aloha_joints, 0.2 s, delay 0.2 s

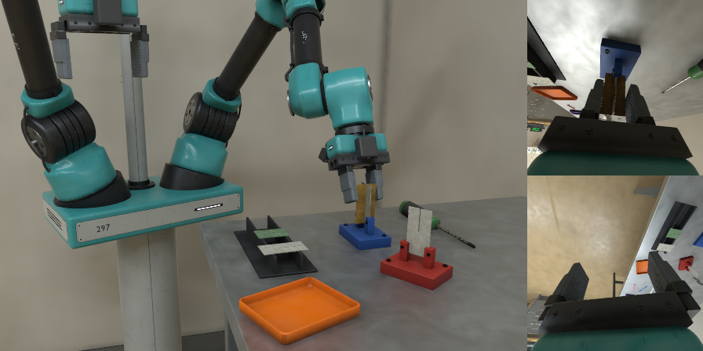R joints -14 17 98 -21 71 22, 562 -260 297, 0 0 -100, 0 100 0, 94. L joints -12 39 107 -46 21 28, 697 132 80, 37 -15 -92, 37 93 0, 36. Camera 1250 -475 303, -79 56 -23, 58 81 0
[-0.216, 0.686, 1.861, -0.800, 0.360, 0.497, 0.38, -0.247, 0.305, 1.712, -0.360, 1.235, 0.386, 1.00]

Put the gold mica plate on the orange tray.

[-0.223, 0.675, 1.851, -0.765, 0.378, 0.467, 0.35, -0.247, 0.305, 1.712, -0.360, 1.235, 0.386, 1.00]
